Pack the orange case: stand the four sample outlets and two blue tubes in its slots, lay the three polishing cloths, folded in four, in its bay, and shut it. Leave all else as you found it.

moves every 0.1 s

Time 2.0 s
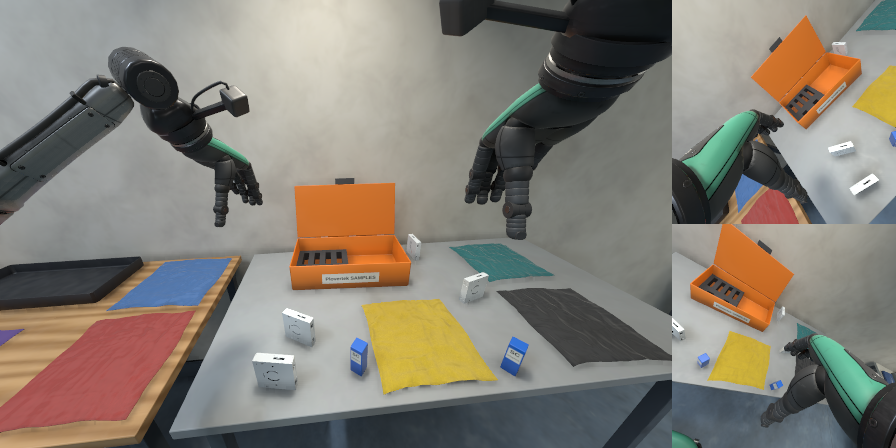C523 R546523313500600501521499598096t515488623i521606624m504606625r487607622l472604602e607509244 L454534349501600500478501402096t515512623i521394624m504394625r487393622l472396602e392535285 E512516

hold
E500510
E500535
E501568
E501593
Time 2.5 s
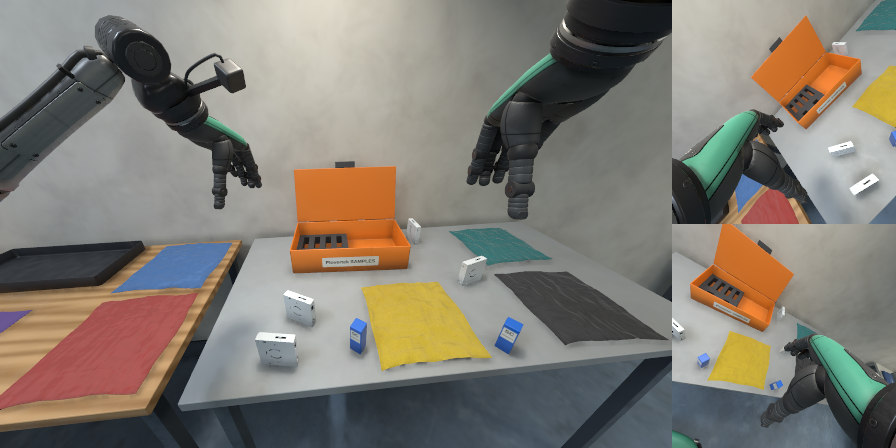C529 R546521313500600501521499598096t515488623i521606624m504606625r487607622l472604602e607507245 L454531350501600500478501402096t515512623i521394624m504394625r487393622l472396602e392533285 E512522

E501600
E501583
hold
hold
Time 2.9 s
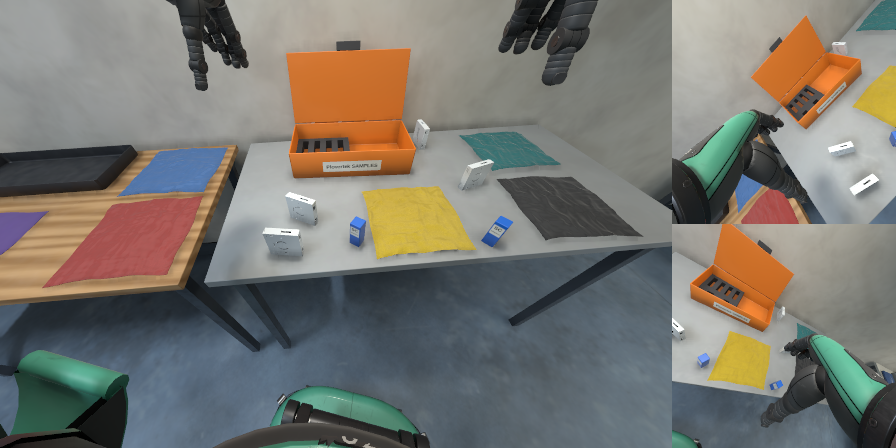C550 R547512316500600501522499598096t515488623i521606624m504606625r487607622l472604602e607498248 L454523353501600500478501402096t515512623i521394624m504394625r487393622l472396602e393524289 E512542

hold
hold
hold
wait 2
R500501500 L500501500
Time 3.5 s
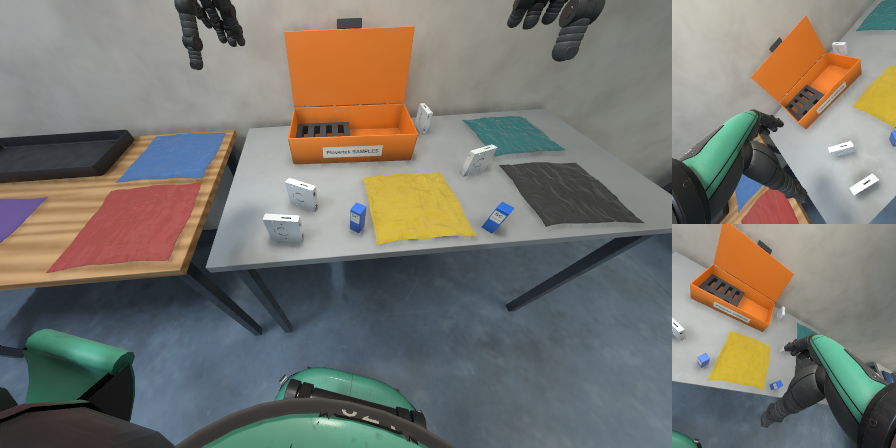C551 R547512317500600501522499598096t515488623i521606624m504606625r487607622l472604602e607498248 L455522354501600500478501402096t515512623i521394624m504394625r487393622l472396602e393524289 E512544

R500507501e501514509 L501507501e504514506
R500516502e502528516 L501516501e506527511
R501526503499500500500e502538518 L501526502499500500500e506537513
R501529503e502539517 L501529503e506539513
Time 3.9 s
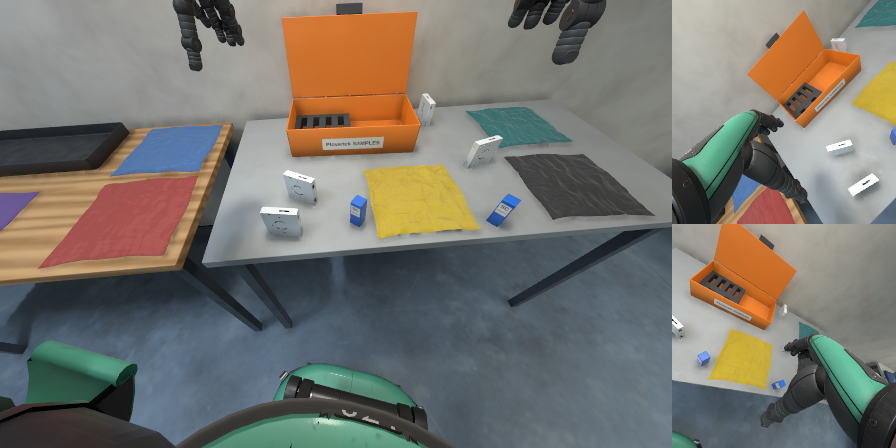C553 R547513315500600500522500598096t515488623i521606624m504606625r487607622l472604602e608500250 L454524352501600500478500402096t515512623i521394624m504394625r487393622l472396602e394526290 E512544

R500527501e502537516 L501527502e506538513
R500523500e501534515 L500523500e506534512
R500520499e501530514 L500520498e505531511
R500519499e500528513 L500519498e505529511
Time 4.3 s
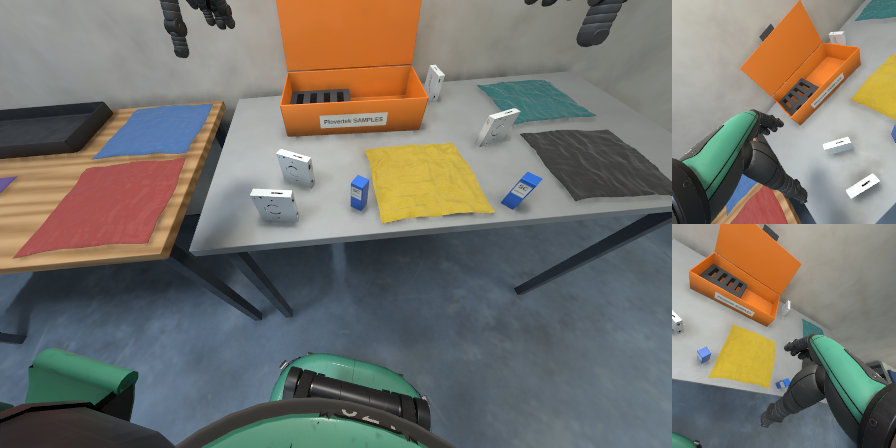C556 R545512311500600500521500598096t515488623i521606624m504606625r487607622l472604602e608504252 L453522347501600500479500402096t515512623i521394624m504394625r487393622l472396602e394530289 E512544

R499519499e500528513 L500519499e506530512
R500520499e500529514 L500519500e507531513
R500516498e499528514 L500516499e508529514
R499509497e497524515 L500509497e510525516
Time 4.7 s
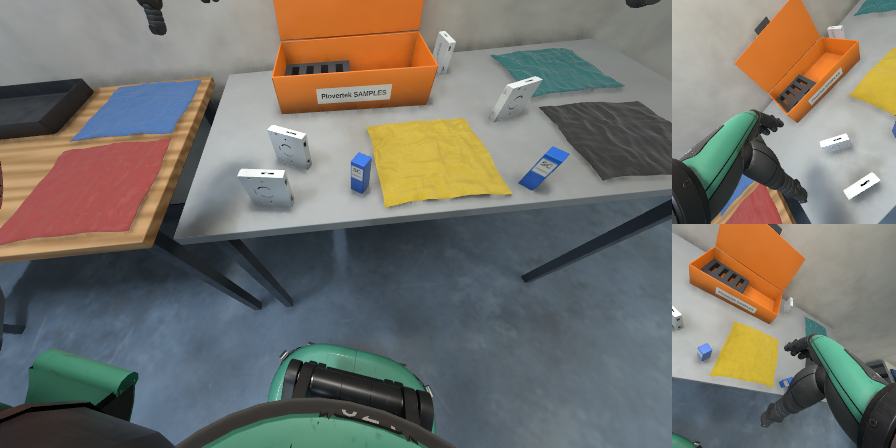C558 R544508305500600500521500598096t515488623i521606624m504606625r487607622l472604602e606503252 L451518342501600500479500402096t515512623i521394624m504394625r487393622l472396602e396530289 E512544

R499501497e496513510 L500501497e509515512
R499497498501500500500e498504504 Le505505505
hold
L500501498
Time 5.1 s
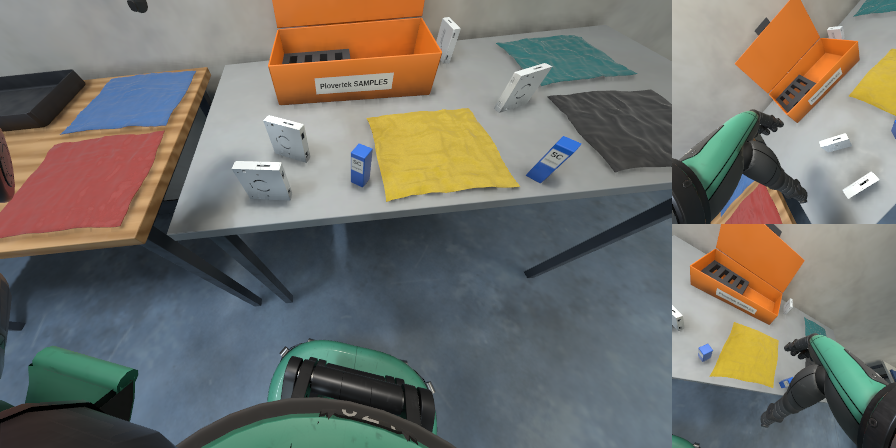C559 R543505304500600502521499598096t515488623i521606624m504606625r487607622l472604602e605504254 L451515340501600500479500402096t515512623i521394624m504394625r487393622l472396602e398532291 E512544

hold
hold
R500502501
R498502500499500502500
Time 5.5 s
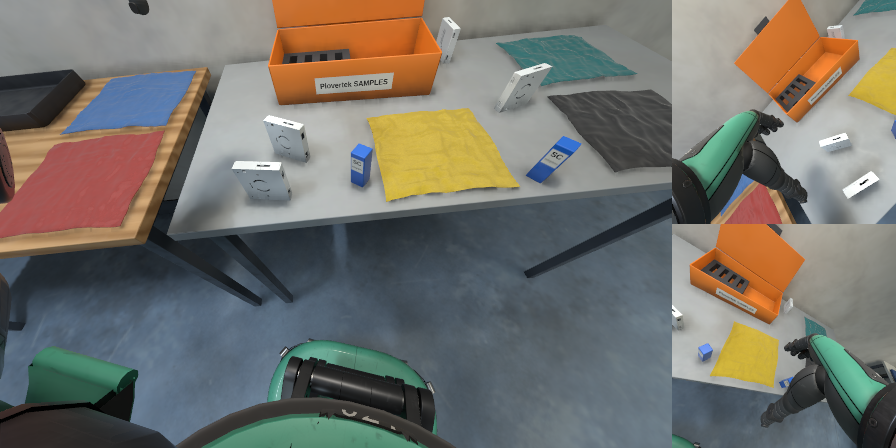C559 R543505304500600501521499598096t515488623i521606624m504606625r487607622l472604602e605504254 L451515340501600500479500402096t515512623i521394624m504394625r487393622l472396602e398532290 E512544

R494504500499499504500
R489506501498499508500e501503500 L500500499
R484508502497499511500e502503499
R481509502496499515500e504507499
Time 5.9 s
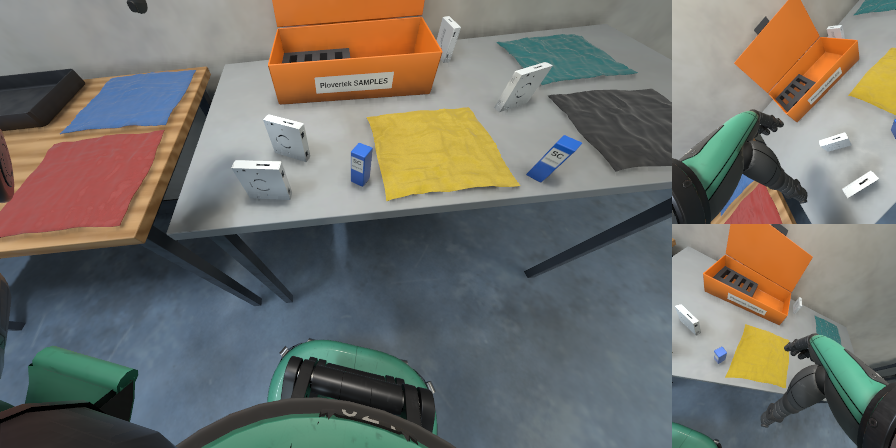C559 R539507304490599498520503598096t515488623i521606624m504606625r487607622l472604602e606505254 L451515340501600500479500402096t515512623i521394624m504394625r487393622l472396602e398532291 E512544

R476509501495499519500e504510500
R472509499493499522500e505509499
R469508497491500525500e505509498
R466506496489502529500e505511498
